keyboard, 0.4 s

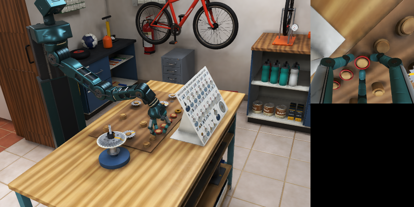R -38 822 1325, 0 100 0, -98 0 20, 47, tips 0 -32 152, 28 16 152, -28 16 152. Base. Camera 849, -3 45 89, 100 7 0

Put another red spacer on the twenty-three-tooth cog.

> q1 x25 thumb 0 6 0 index -4 -3 0 middle 6 -4 0
